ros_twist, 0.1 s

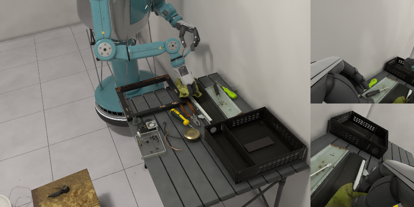R 534 -277 67, 11 23 -97, 61 -78 -12, 1, tips 16 37 126, 23 53 126, 4 54 127. L 448 -79 181, 27 -74 -61, -95 -31 -5, 20, tips 15 -29 124, 21 -64 125, 4 -64 125. Camera 947 -1327 906, -39 68 -62, 90 43 -10

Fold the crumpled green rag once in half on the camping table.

right_twist: {linear: {x: -0.016, y: 0.018, z: 0.055}, angular: {x: -0.43, y: -0.04, z: -0.02}}
right_gripper: {position: 0.000}
right_thumb: {thumb_x: 0.011, thumb_y: 0.032, thumb_z: -0.020}
right_index: {index_x: 0.006, index_y: -0.022, index_z: -0.011}
right_middle: {middle_x: 0.000, middle_y: 0.000, middle_z: 0.000}
left_twist: {linear: {x: 0.000, y: 0.000, z: 0.000}, angular: {x: 0.00, y: 0.00, z: 0.00}}
left_gripper: {position: 0.020}
left_thumb: {thumb_x: 0.000, thumb_y: 0.000, thumb_z: 0.000}
left_index: {index_x: 0.000, index_y: 0.000, index_z: 0.000}
left_middle: {middle_x: 0.000, middle_y: 0.000, middle_z: 0.000}
